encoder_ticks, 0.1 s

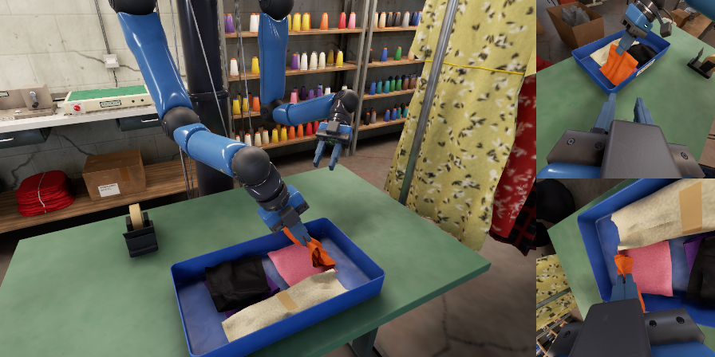R joints -14 29 68 26 -81 16, 628 19 98, 15 48 -86, 0 -87 -49, 3. L joints 22 -9 121 51 -91 -63, 459 182 178, 50 -64 -58, -79 -62 0, 34. Torso joints 722. Base. Camera 1075 -268 548, -80 36 -49, 41 91 -1
1889,2382,2821,2341,1124,2230,3,2300,1948,3427,2631,1013,1334,34,722,0,0,2048

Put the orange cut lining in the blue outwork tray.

1905,2372,2806,2339,1142,2202,3,2301,1948,3427,2632,1012,1333,34,722,0,0,2048
